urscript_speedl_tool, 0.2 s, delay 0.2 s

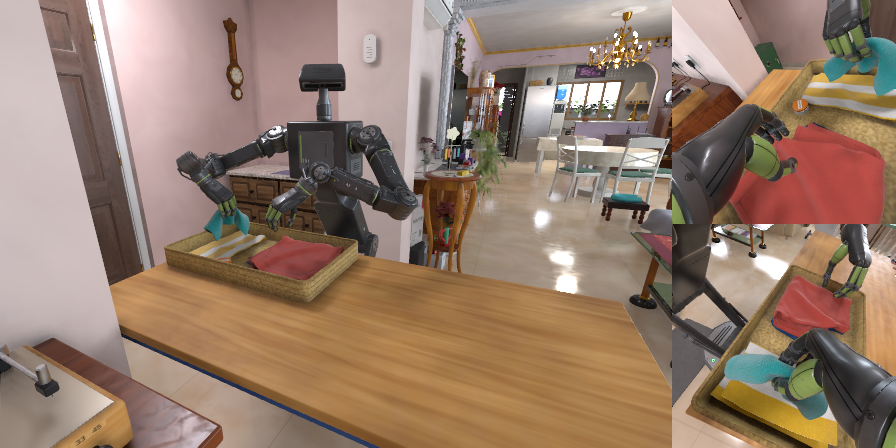R -415 336 1226, 2 91 41, 89 16 -42, 17, tips 15 28 124, 21 59 125, 4 61 126, -12 55 122, -28 56 109. L -189 340 1059, -18 96 20, 90 8 43, 37, tips 15 -21 124, 21 -73 125, 4 -73 125, -12 -74 122, -28 -75 109. Base. Camera 1295, 0 31 95, 100 1 0

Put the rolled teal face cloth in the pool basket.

speedl(in_tool([-0.018, 0.045, 0.040, 0.05, -0.02, 0.02]), a=5) # right
rq_move(219) # right
set_thumb([0.000, 0.000, 0.000]) # right
set_index([0.000, 0.000, 0.000]) # right
set_middle([0.000, 0.000, 0.000]) # right
set_ring([0.000, 0.000, 0.000]) # right
set_little([0.000, 0.000, 0.000]) # right
speedl(in_tool([0.000, 0.000, 0.000, 0.00, 0.00, 0.00]), a=5) # left
rq_move(157) # left
set_thumb([0.000, 0.000, 0.000]) # left
set_index([0.000, 0.000, 0.000]) # left
set_middle([0.000, 0.000, 0.000]) # left
set_ring([0.000, 0.000, 0.000]) # left
set_little([0.000, 0.000, 0.000]) # left
set_base([0.000, 0.000, 0.00])
